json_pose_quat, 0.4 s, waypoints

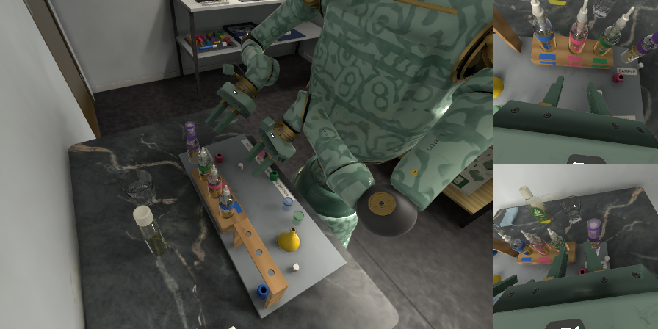R 444 -154 160, 81 16 -56, 19 -98 0, 32. L 390 -12 103, 60 -8 -79, -14 -99 -1, 45. Base. Camera 645 369 607, -35 -57 -74, -88 47 6
{"right": {"position": [0.444, -0.154, 0.160], "rotation": [0.045, -0.880, -0.085, -0.466], "gripper": 0.032}, "left": {"position": [0.390, -0.012, 0.103], "rotation": [0.020, 0.944, -0.068, 0.321], "gripper": 0.045}, "base": [0.000, 0.000, 0.000]}

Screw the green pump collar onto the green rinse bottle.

{"left": {"position": [0.353, -0.011, 0.083], "rotation": [0.012, 0.982, -0.075, 0.175]}}
